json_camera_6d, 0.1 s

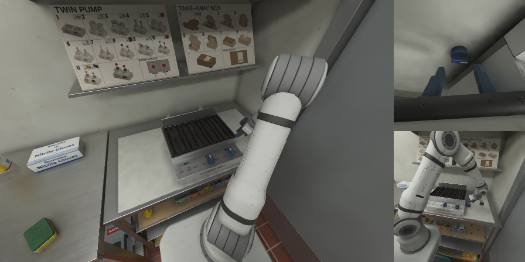R 235 17 808, -42 46 78, -53 57 -62, 50. Base. Camera 1542, 0 -73 -68
{"arm": {"position": [0.235, 0.017, 0.808], "rotation": [0.733, 0.680, -0.004, -0.535, 0.573, -0.621], "gripper": 0.050}, "base": [0.000, 0.000, 0.000]}

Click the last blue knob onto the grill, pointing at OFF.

{"arm": {"position": [0.233, 0.018, 0.811], "rotation": [0.735, 0.678, 0.006, -0.531, 0.580, -0.618], "gripper": 0.050}, "base": [0.000, 0.000, 0.000]}
